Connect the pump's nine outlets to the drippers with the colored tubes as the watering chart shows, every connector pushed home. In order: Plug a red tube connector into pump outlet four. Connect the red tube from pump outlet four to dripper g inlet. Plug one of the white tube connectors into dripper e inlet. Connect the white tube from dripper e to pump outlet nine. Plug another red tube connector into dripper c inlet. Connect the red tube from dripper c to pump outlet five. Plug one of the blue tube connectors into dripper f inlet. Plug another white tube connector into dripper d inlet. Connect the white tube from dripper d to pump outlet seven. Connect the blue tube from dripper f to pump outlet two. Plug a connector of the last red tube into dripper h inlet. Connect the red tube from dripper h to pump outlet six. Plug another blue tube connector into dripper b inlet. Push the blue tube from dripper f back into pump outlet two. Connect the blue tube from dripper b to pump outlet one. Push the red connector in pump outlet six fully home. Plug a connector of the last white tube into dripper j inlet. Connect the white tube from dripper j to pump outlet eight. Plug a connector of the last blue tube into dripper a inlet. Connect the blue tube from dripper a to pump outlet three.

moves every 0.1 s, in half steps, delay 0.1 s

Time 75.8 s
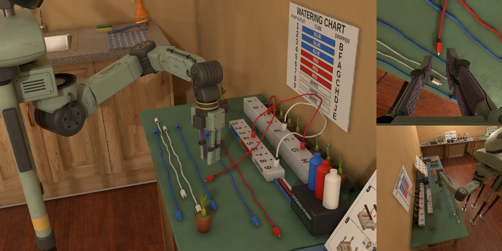C526 R505652522496600494572499431023e458600601

hold
R500500502500500500500
R502504502
R507524507503502496500
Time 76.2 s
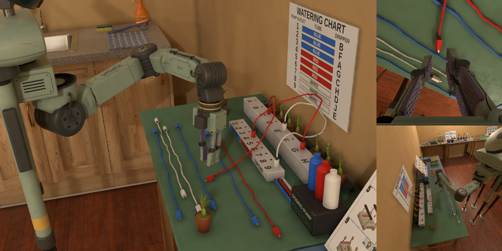C526 R504653522493599493573500431023e458602601

R512544513505504495500
R513550515507504493500
R513550515506504493500
R508542510e500512502
